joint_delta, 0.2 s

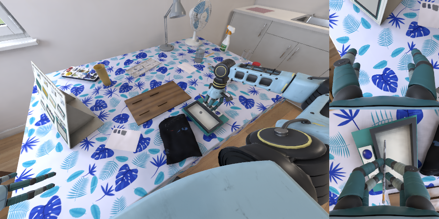R joints 50 91 -60 108 91 -87 -69, 359 -447 84, -14 2 -99, 7 100 1, 0, tips 19 -7 130, 19 9 130, -19 8 130, -19 -9 131. L joints -1 146 -43 140 45 9 151, 351 361 122, 46 -21 -86, -42 -91 0, 112, tips 19 66 131, 19 -66 131, -19 -66 131, -19 66 131. Torso joints 623. Base. Head -26 52. Camera 119 -33 566, 55 -27 -79, -44 -90 0

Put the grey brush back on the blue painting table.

R475542479409509580334500t500511495i500483491m501482491r500518491 L500500501500500499500500 B500500500
